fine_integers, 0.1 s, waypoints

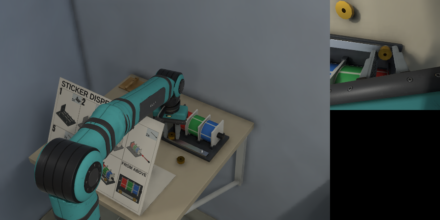R 625 -9 858, 0 0 -100, -15 99 0, 31. Base. Camera -402 -466 1946, 69 32 -65, 38 -92 -5
62525,-903,85792,2312,-31320,27,3133,0,0,0

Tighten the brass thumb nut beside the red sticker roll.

62509,-955,85776,13732,-28236,11,3133,36,30,-3
